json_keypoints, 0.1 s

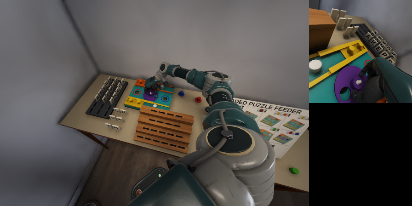R 576 -329 62, 1 0 -100, 48 88 0, 24, tips 15 19 125, 15 74 125, 6 43 69, -10 41 60, -22 40 54. Base. Head -34 54. Camera 114 -47 691, 48 -33 -82, -57 -82 0
{"arm": {"points": [575.0, -328.6, 181.6, 565.2, -348.2, 61.6, 586.3, -309.4, 61.6], "thumb": [15.1, 19.4, 124.6], "index": [15.1, 74.1, 125.1], "middle": [6.5, 43.1, 68.8], "ring": [-9.8, 41.3, 59.9], "little": [-22.0, 40.2, 54.5]}, "base": [0.0, 0.0, 0.000], "head": [-0.602, 0.951]}

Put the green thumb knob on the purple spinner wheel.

{"arm": {"points": [574.6, -328.5, 185.6, 564.7, -348.2, 65.6, 585.8, -309.3, 65.6], "thumb": [15.3, 18.5, 124.6], "index": [15.2, 74.3, 125.1], "middle": [6.5, 43.3, 72.8], "ring": [-9.9, 40.4, 65.1], "little": [-21.0, 39.4, 58.3]}, "base": [-0.1, -0.1, 0.000], "head": [-0.600, 0.951]}
